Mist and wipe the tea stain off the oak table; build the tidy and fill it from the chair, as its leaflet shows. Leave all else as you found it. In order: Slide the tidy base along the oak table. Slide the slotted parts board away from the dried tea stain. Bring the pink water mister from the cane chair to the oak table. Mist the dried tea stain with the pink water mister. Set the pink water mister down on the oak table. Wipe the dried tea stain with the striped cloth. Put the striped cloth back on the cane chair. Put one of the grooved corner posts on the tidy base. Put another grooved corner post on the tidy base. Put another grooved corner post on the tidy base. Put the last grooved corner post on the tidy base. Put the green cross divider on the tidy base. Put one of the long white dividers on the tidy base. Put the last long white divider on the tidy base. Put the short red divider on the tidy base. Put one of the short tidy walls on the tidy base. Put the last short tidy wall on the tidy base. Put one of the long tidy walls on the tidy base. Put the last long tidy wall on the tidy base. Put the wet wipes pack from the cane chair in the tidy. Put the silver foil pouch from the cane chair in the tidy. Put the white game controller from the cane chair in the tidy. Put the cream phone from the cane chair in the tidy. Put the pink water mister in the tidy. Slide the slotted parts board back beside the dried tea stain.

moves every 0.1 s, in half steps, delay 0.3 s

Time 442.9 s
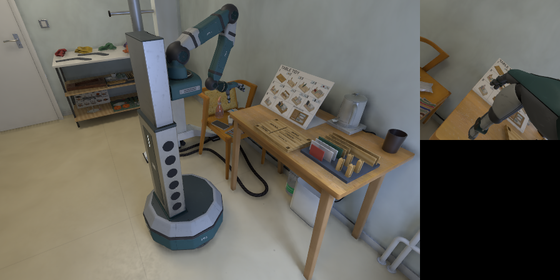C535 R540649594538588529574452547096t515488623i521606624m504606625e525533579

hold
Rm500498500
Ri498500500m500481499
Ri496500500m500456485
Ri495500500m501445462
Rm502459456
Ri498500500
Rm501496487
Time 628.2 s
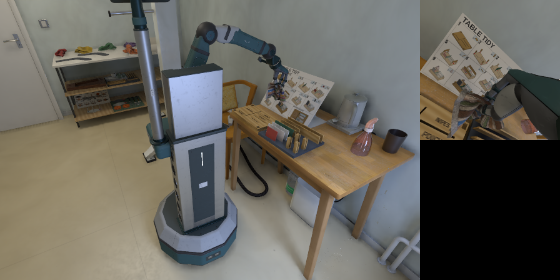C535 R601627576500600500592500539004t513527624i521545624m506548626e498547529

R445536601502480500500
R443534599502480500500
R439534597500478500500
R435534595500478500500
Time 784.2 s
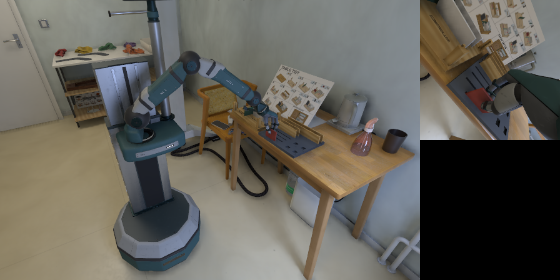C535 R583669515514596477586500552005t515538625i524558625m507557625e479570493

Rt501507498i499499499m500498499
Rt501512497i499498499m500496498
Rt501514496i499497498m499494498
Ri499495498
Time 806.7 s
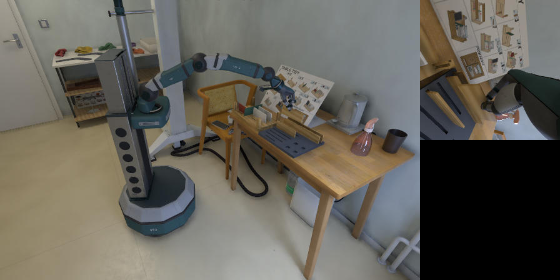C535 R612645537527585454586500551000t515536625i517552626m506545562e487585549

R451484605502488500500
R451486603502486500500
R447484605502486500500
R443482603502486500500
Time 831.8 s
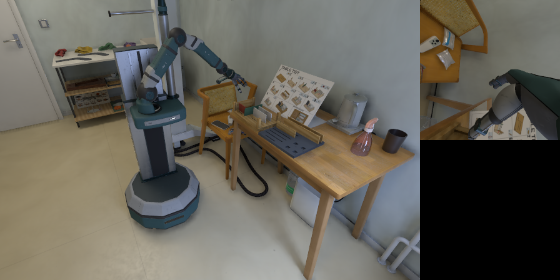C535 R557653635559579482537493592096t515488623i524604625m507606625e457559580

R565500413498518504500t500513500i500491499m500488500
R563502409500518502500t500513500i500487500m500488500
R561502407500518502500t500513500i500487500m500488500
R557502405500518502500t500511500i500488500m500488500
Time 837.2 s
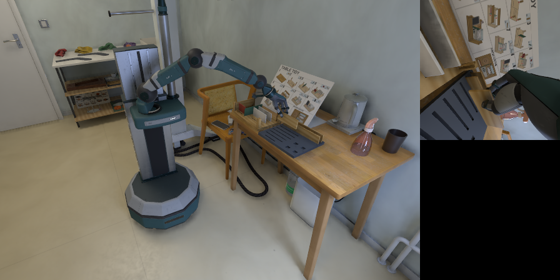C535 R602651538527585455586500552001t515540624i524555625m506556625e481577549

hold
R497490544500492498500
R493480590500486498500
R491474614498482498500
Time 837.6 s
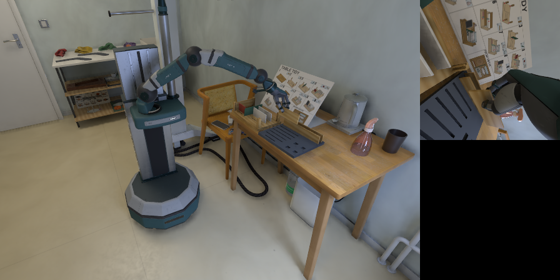C535 R602648538527586455586500552001t515540624i524555625m506556625e480577549

R491476612498482498500
R493476612500482498500
R491476614500482498500
R487476614500482498500
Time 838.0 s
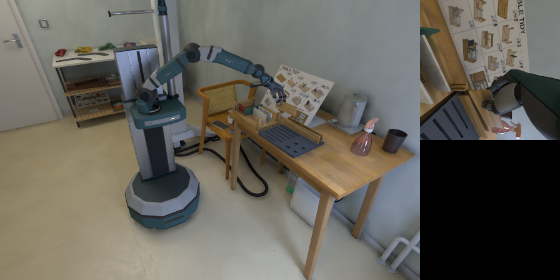C535 R601643558533585458579499561001t515540624i524555625m506556625e478573556

R485476612500482498500
R481476612500482500500
R477476612500482500500
R473476610500482498500
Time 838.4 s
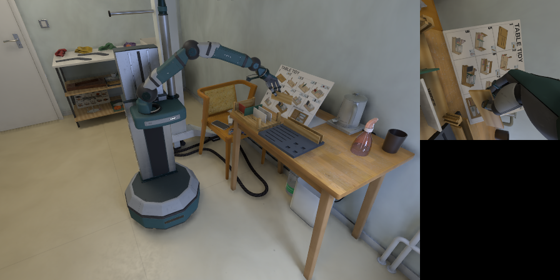C535 R599639579538584462572499570001t515540624i524555625m506556625e476572562

R469476608500482498500
R467476608500482498500
R463474608500482498500
R461476608500482498500
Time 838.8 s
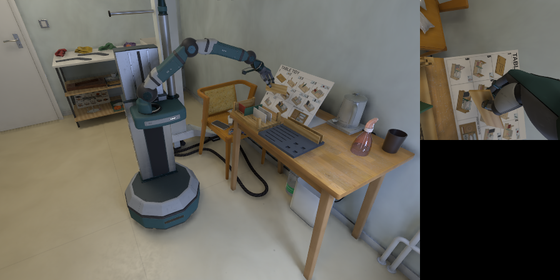C535 R594634604544583467561499579001t515540624i524555625m506556625e473570572

R461476608500482498500
R461476608500482498500
R463478600500484498500
R475486564t502517493i498491496m500491495
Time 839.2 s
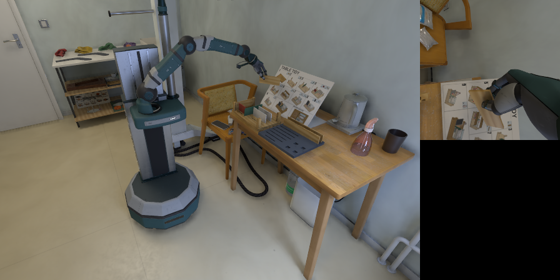C535 R587629626550583473550498587001t515540624i524555625m506556625e469569579

R490494526502496500500
hold
hold
hold
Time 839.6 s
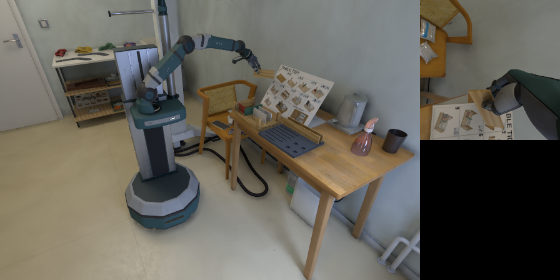C535 R582625640552582477543498590001t515539624i524555625m507555625e467570583

hold
B502500500
B508500500
R500500498500500500500 B517500500
B527500500
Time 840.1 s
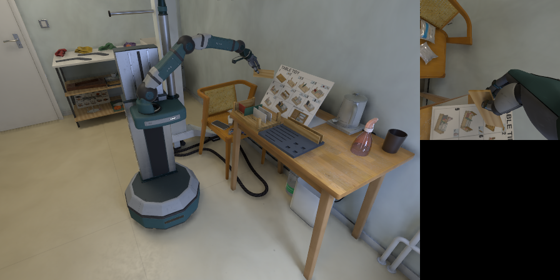C535 R582625640552582477543497590001t515539624i524555625m507555625e467570583

B536500500
B544500501
B552500501
B558500501
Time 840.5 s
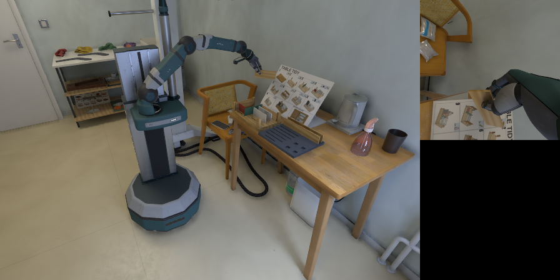C535 R585626633552582477543497590001t515539624i524555625m507555625e472570574

B563500500
B567500500
B571500500
B573500501
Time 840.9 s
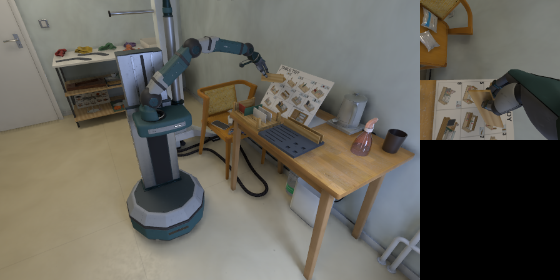C535 R594626613552582478543497590001t515539624i524555625m507555625e482570553

R500498500 B573500501
B572500501
B569500500
B566500500
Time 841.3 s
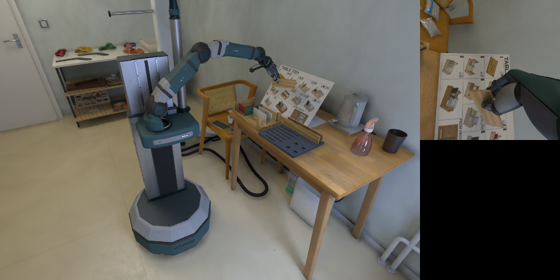C535 R605626590552582478543497590001t515539624i524555625m507555625e491570532

B561500500
Rt503517493m498491495 B556500501
B549500500
B541500500
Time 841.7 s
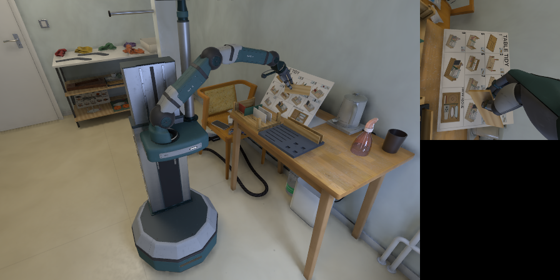C535 R619625561552582478543497590001t515539624i524555625m507555625e506570501

B532500500
B524500500
B514500500
B506500501
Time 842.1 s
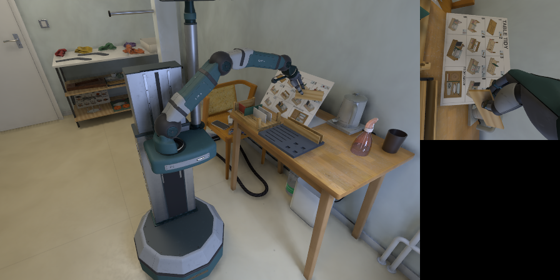C535 R626625545552582478543497590001t515539624i524555625m506555625e512570487

B506500507
B513500516
B522501527
R500500498 B531501537
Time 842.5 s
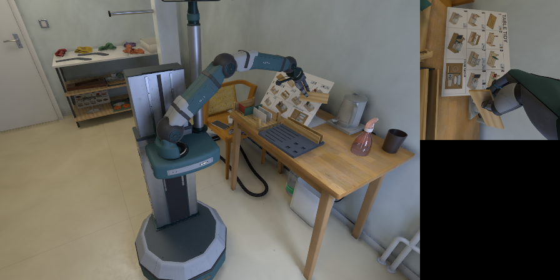C535 R629625539552582478543497590001t515539624i524555625m506555625e515570481

R498500504 B539502547
B546502555
B552503563
R498500500 B558504569
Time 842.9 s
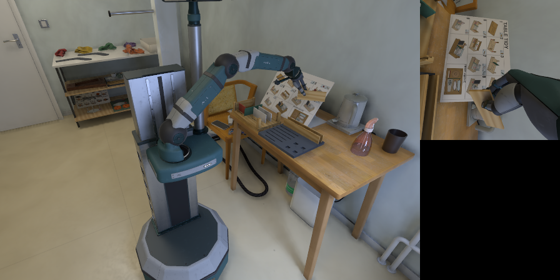C535 R627625544554582481536497593001t515539624i524555625m506555625e518570478

B562504575
B566505578
R500500500 B568505582
B570506583
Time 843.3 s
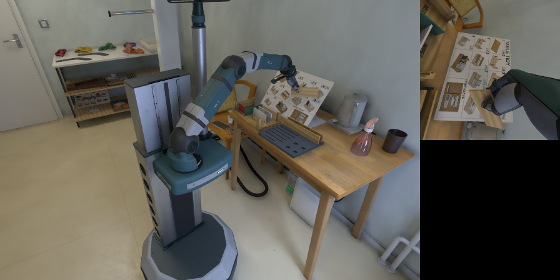C535 R620626556556582492519497598001t515539624i524555625m506555625e525570471

B570505582
B569505581
B566505579
B563505576
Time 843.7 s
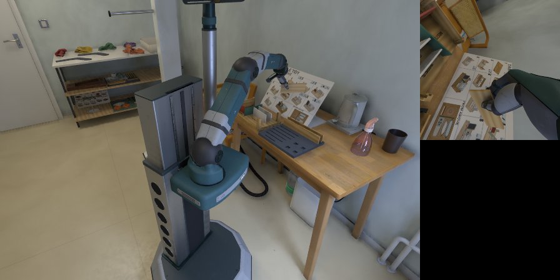C535 R609625569556582505495497600001t515539624i524555625m506555625e536570464

B558504569
B553504563
B547503556
B540503547
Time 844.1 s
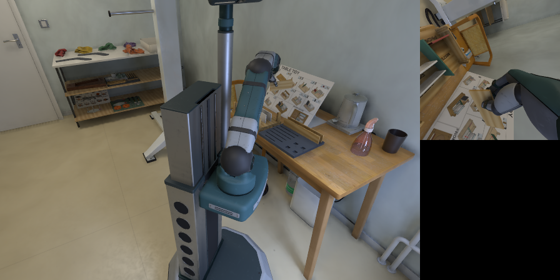C535 R595626579554582518472497596001t515539624i524555625m506555625e548570460

R502498500 B533502537
B525502527
R502500500 B516501516
R502500498 B506501507
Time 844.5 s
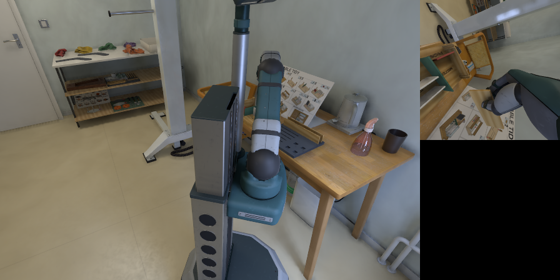C535 R582626584549583528455497589001t515539624i524555625m506555625e559570458

hold
hold
hold
hold
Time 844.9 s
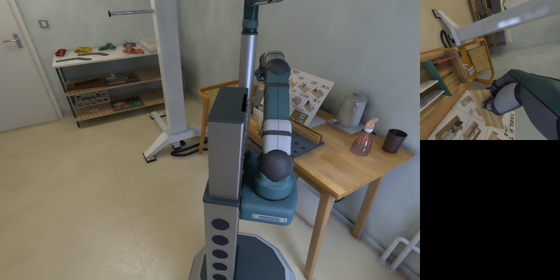C535 R582626584548582529452497587001t515539624i524555625m506555625e562570458

hold
hold
hold
hold
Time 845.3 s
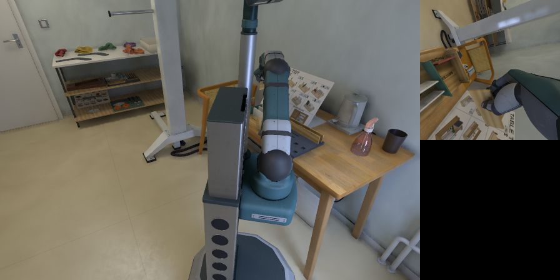C535 R581625584548582529452497587001t515539624i524555625m506555625e561570458

R498522466 B500500500
R497544430
R495552412500502500500
R495556412
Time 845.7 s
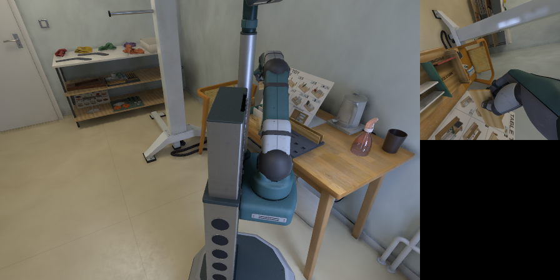C535 R580625585548582529451497587001t515539624i524555625m506555625e561570458

R495558414t502517494m500492496
R497556412500502500500
R497556412
R497554418498502502500
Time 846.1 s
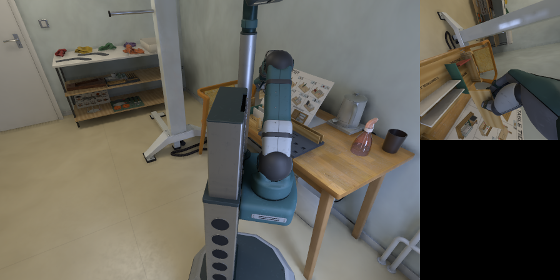C535 R579636569549582530452497588001t515539624i524555625m506555624e560560448

R499534448
hold
hold
hold
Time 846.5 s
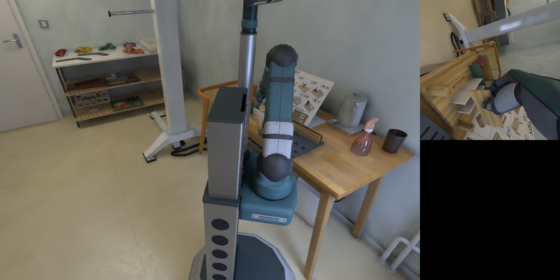C535 R579648551549582529453496588001t515539624i524555625m507555625e560553439

R500510492500500500500
R498520484502500500500
R498516488
R498506494
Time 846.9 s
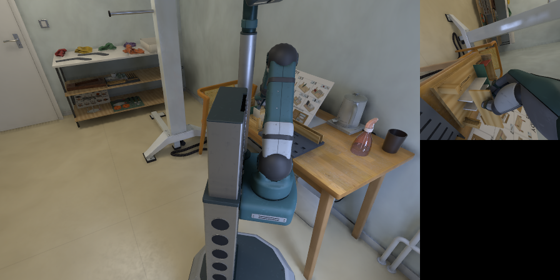C535 R579649548549583529453497588001t515539624i524555625m507555625e560553439

hold
hold
R500502500
R502506500
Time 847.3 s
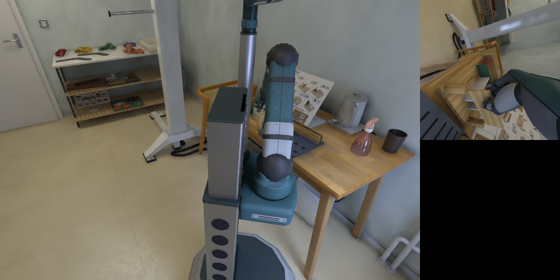C535 R578652546549582529453496588001t515539624i524555625m507555625e560553439

R502508500
R500510500502500500500
R498508498
R496506498
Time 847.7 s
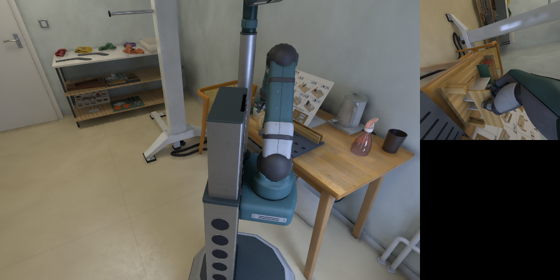C535 R578653546549582529453496588001t515539624i524555625m507555625e560553439

R498508498
R500514498
hold
hold
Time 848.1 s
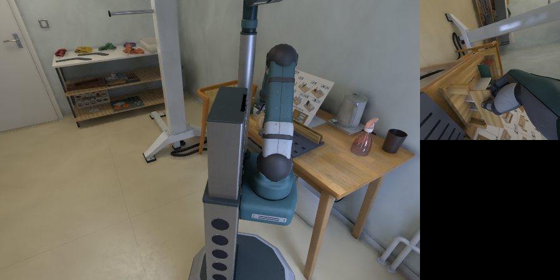C535 R578655546549582530453495588001t515539624i524555625m507555625e560554440

hold
hold
R500500500
R500508500
R500522502
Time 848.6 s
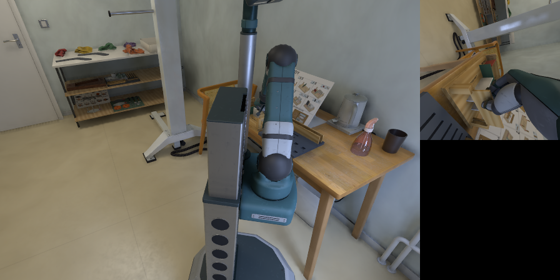C535 R578656546549582530453495588001t515539624i524555625m507555625e560554441

R500534502
R502540502
R502540500
R500540502
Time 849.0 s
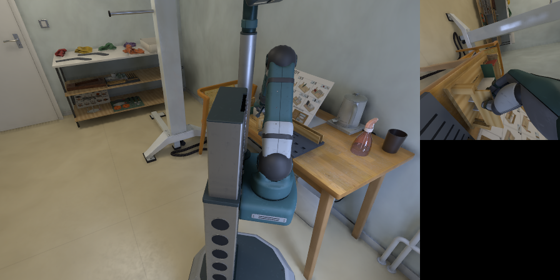C535 R578660547549582530453495588001t515539624i524555625m507555625e560556443

R500532502
hold
hold
hold
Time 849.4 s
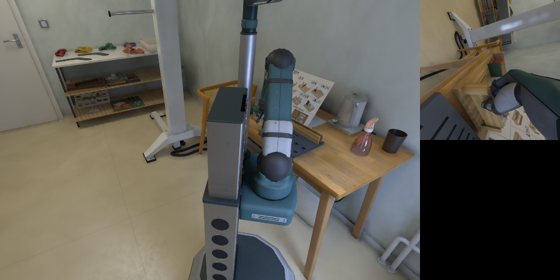C535 R578668547549582530453496588001t515539624i524555625m507555625e561560448

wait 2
Rt502514495i498493498m499493497
R500502500t501505498i499497499m500497499
Rt500499500i500501500m500501500
Rt500497500i500503500m500503500
Rt500496500i500504500m500504500
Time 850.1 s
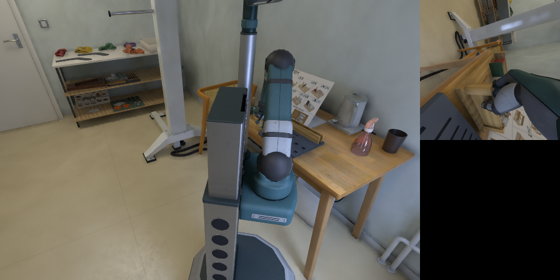C535 R578669547549582530453495588001t515539624i524555625m507555625e561560448

hold
hold
Rm500501500
Rt501499500i500501500
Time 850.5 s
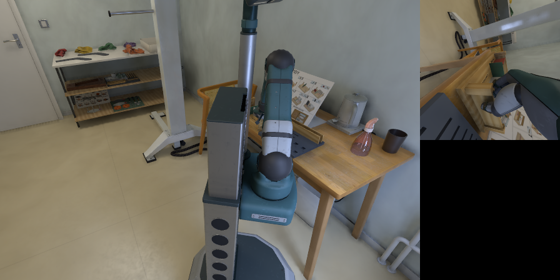C535 R578669547549582530453495588009t514535624i524559625m507559625e561560448

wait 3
R500476498
R502450498500502502500
R512426498500508506500
R526422496500516514500
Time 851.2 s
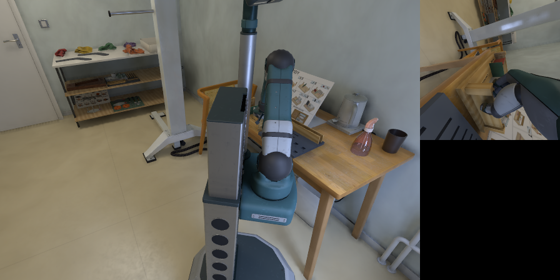C535 R578668547549582530453496588012t515533624i524560625m507560625e561559447

R548446491500532526500
R566478487500544534500
R576498485502550538500
R578502483504552540500
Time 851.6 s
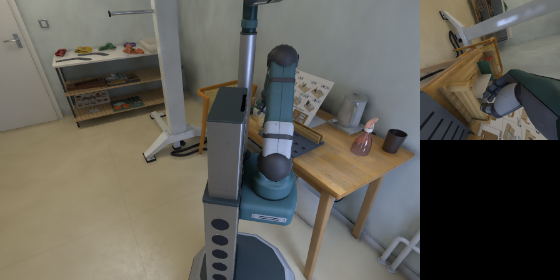C535 R582654546545585526461492592012t515533624i524560625m507560625e561554441

R578502481506552538500
R580502479506552538500
R580502477506552536500
R578502473508552536500
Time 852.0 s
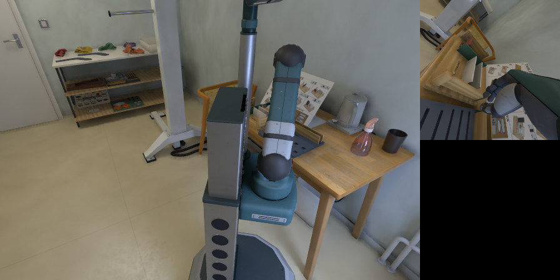C535 R596654543526595515500485599012t515533624i524560625m507560625e566554439

R576502471508552536500
R576502469510552536500
R576502467510554534500
R576504465512554534500
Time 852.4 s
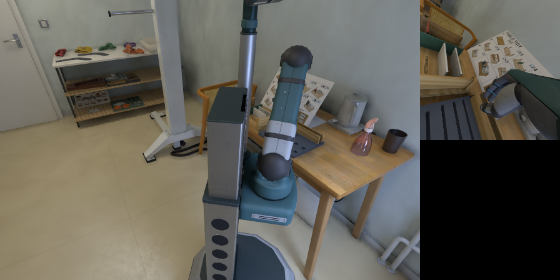C535 R611655538505599514540485590012t515533624i524560625m507560625e571555438

R576506465512554532500
R570506465512550530500
R546502477508532518500
R518500490
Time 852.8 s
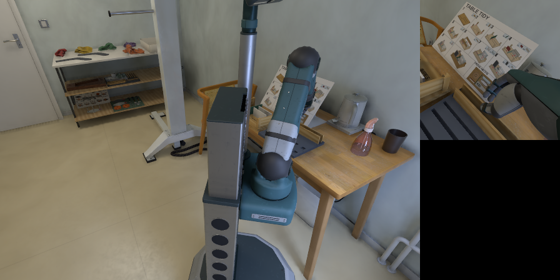C535 R625655532487596524574494567012t515533624i524560625m507560625e577555436

hold
hold
hold
hold
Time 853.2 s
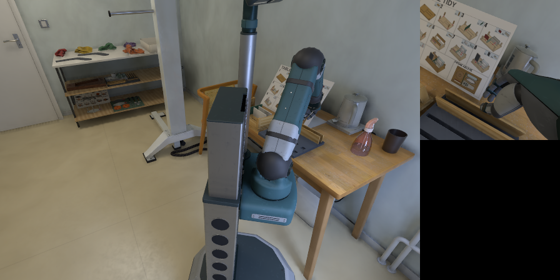C535 R632656529481593532586500551012t515533624i524560625m507560625e580556435

R500522498
R498542496498500500500
R498544496
R498534498
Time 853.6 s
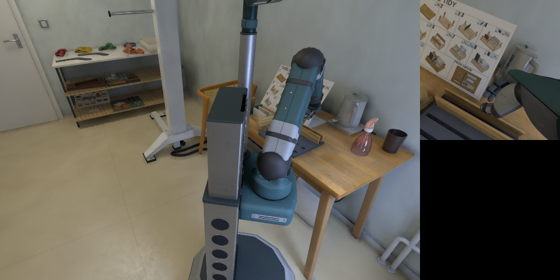C535 R632657529482593531586499551012t515533624i524560625m507560625e580556436

R500526500
R500528500
R500526500
R500524498
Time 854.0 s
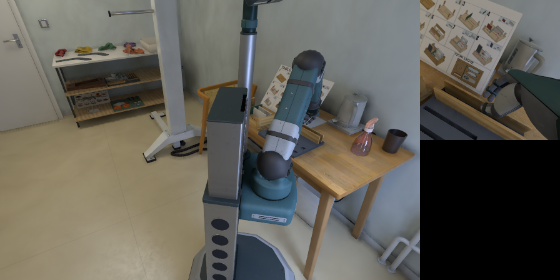C535 R632664528481593531586500552012t515533624i524560625m507560625e582558438

R500516498
hold
R500500500
hold
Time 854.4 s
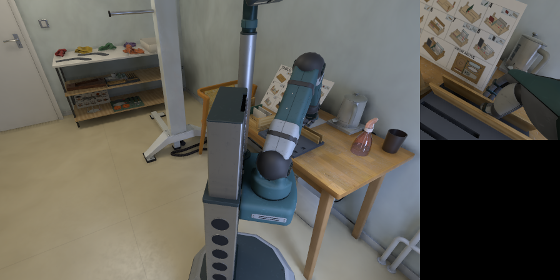C535 R632670528481593531586500552012t515533624i524560625m507560625e584561441

Rt500505500i500496500m499495500
hold
Ri500496500m500495500
Ri500496500m500499500
Rt500499500i500496500
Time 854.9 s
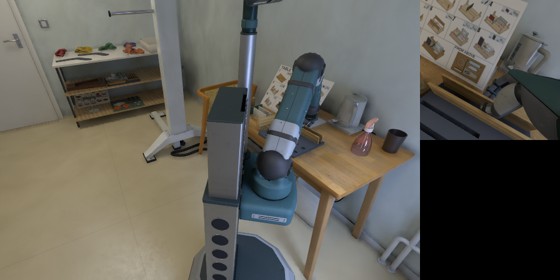C535 R632670528481593531586500552008t515535624i524558625m506558625e584561441

hold
Rt500508498i499498499m500496498
Rt501517494i499495497m500492496
Rt502522492i498493497m499490496
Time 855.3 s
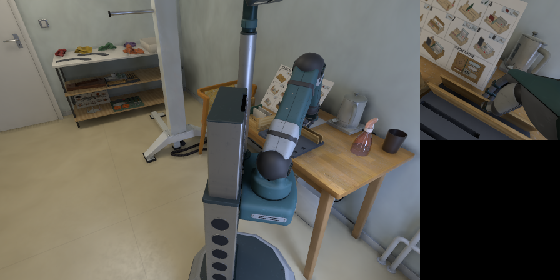C535 R632670528481593531586500552005t515536625i524555626m506556626e584561441

Rt502519493i498492497
Ri498491497m499490496
Ri498491496m499490495
hold
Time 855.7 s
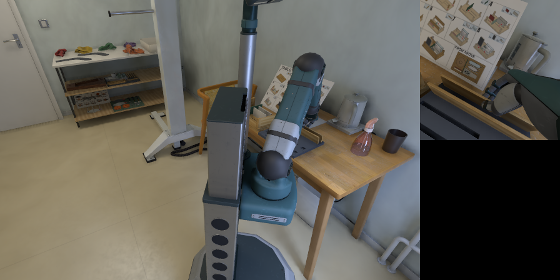C535 R632670528481593531586500552001t515539624i524555625m507555625e584561441

R500498500
R500488500
R500472500
R500442500
R500416500
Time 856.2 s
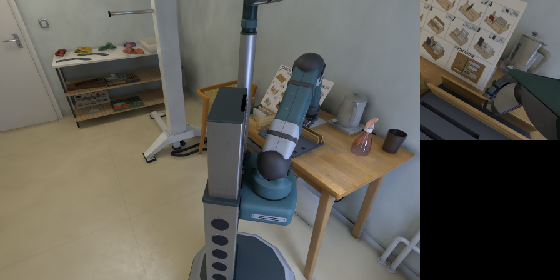C535 R632670528481593531586500552001t515539624i523554625m506555625e584561441

R500400500
R498404500
R498438500
hold
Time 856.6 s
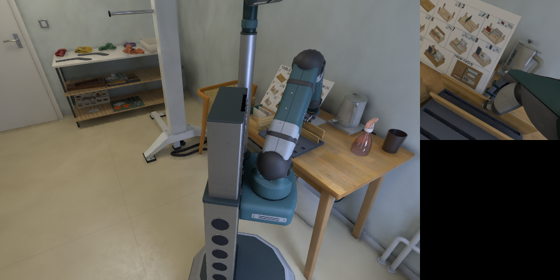C535 R632659528481593531586500552001t515539624i523555625m506555625e581557436

hold
hold
hold
R500500500500500500500
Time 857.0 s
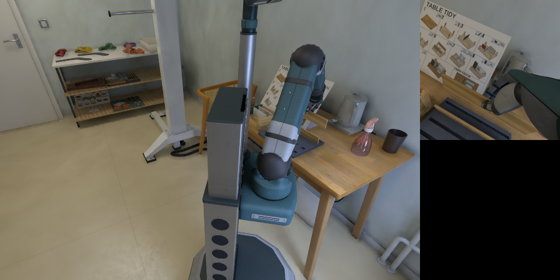C535 R632646528481593531586500552001t515539624i523555625m506555625e577553431

B497500496
B490500484
B479501468
R500498498 B468501452
